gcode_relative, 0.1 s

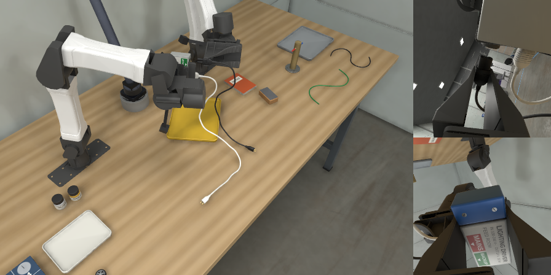R 241 -13 216, -49 83 -28, -87 -50 4, 55. L 290 51 286, 49 -83 28, 12 -25 -96, 19. Camera 793 -588 865, -41 53 -74, 79 62 0

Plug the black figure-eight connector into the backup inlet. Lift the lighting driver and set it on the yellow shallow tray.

T1 G91 G1 X0.0 Y0.0 Z0.0 A0.0 B0.0 C0.0 S44.8
T2 G91 G1 X-2.3 Y-3.4 Z-2.5 A-0.1 B0.5 C0.1 S8.9
